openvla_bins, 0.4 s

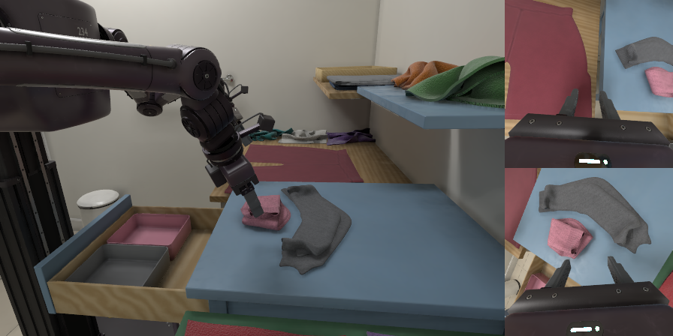R -8 62 618, 31 71 63, 42 49 -76, 70. L -17 -89 1015, 55 83 9, -14 20 -97, 40. Base. Camera 510, -4 -94 -33

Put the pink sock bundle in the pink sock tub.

135 122 150 108 78 118 163 128 128 128 128 128 128 92 128 128 128
